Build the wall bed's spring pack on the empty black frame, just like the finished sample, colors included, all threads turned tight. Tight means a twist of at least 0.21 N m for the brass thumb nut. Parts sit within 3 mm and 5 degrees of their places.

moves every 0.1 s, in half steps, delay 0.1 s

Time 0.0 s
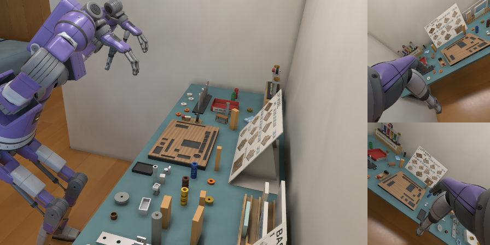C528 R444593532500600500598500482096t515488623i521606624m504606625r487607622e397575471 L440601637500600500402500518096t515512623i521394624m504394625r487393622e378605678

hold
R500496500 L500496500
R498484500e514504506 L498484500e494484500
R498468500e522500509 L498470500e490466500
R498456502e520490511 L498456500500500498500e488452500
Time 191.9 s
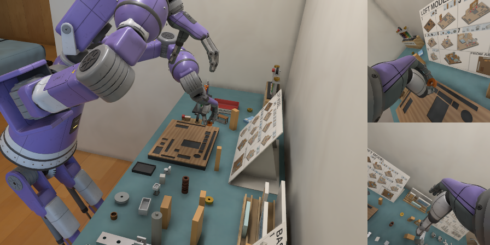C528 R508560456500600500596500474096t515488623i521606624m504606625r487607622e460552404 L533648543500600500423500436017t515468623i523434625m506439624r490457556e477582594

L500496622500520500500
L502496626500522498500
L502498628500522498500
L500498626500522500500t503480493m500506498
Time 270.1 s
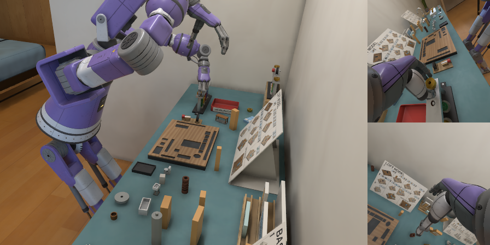C528 R521560501500600500596500473096t515488623i521606624m504606625r487607622e473553449 L530655637499600501473499596038t515479624i524427625m506426626r490460564e458585657

L498500498498394498500r500500502
L498500500500402498500
L500498500500416498500
L500498498500436498500
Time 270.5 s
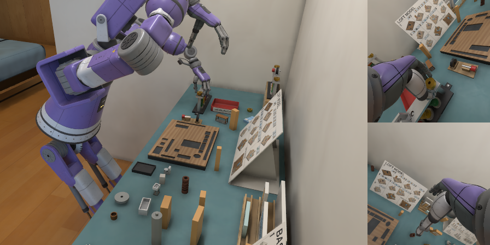C528 R521560501500600500596500473096t515488623i521606624m504606625r487607622e473553449 L530655637499600501417499556038t515480624i524427625m506426626r490460566e445577658

L500500498500450498500
L500500500500452498500
L500500498498454500500
L500500496498452500500e498490498
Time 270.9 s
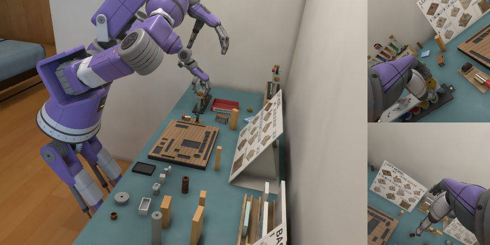C528 R521560501500600500596500473096t515488623i521606624m504606625r487607622e473553449 L530655636500600500403500524038t515480624i524427625m506426626r490460566e445569657

L500500498500448500500
L502498500500446500500
L500500502500446500500
L500502502500428500500
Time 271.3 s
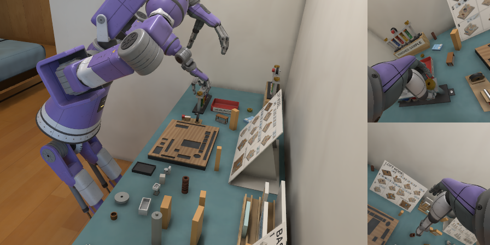C528 R521560501500600500596500473096t515488623i521606624m504606625r487607622e473553449 L530655636499600500401499486038t515480624i524427625m506426626r490460566e444572657

L502500500502406500500
L502500500502390500500
L502500500502390500500
L502500500502408500500
